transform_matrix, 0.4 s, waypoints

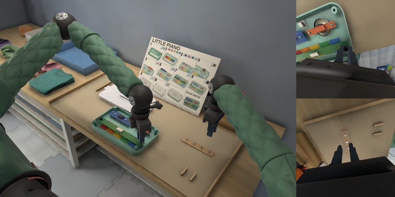R 726 -314 130, 0 0 -100, -100 -6 0, 22. L 551 -97 73, -1 0 -100, -45 -89 0, 14. Camera 33 -596 802, 60 54 -59, 67 -74 1
right matrix: 0.062 -0.998 0.001 0.726 -0.998 -0.062 0.003 -0.314 -0.003 -0.001 -1.000 0.130; gripper: 0.022
left matrix: 0.893 -0.450 -0.006 0.551 -0.450 -0.893 0.001 -0.097 -0.006 0.002 -1.000 0.073; gripper: 0.014

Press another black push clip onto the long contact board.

right matrix: 0.062 -0.998 0.001 0.725 -0.998 -0.062 0.003 -0.314 -0.003 -0.001 -1.000 0.130
left matrix: 0.897 -0.443 0.001 0.552 -0.443 -0.897 0.002 -0.096 0.000 -0.003 -1.000 0.069; gripper: 0.000
